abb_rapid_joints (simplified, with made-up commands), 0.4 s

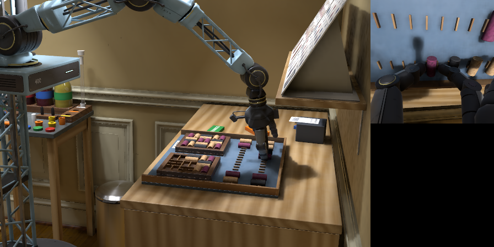R joints 1 66 22 70 -26 37 -69, 918 182 37, 17 10 -98, -8 99 9, 24, tips 0 -25 176, 30 124 157, 0 22 178, -30 125 157. Torso joints 603. Camera 1169 -1505 616, -30 92 -27, 95 31 1
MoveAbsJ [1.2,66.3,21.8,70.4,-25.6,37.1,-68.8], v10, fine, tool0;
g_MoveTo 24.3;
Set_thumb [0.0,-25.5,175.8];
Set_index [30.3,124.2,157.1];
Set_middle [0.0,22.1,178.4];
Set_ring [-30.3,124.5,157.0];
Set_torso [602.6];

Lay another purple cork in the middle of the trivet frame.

MoveAbsJ [1.3,66.3,21.7,70.5,-25.6,37.0,-68.8], v10, fine, tool0;
g_MoveTo 1.6;
Set_thumb [0.0,-20.6,175.8];
Set_index [30.3,123.5,157.5];
Set_middle [0.0,14.8,177.5];
Set_ring [-30.3,124.0,157.5];
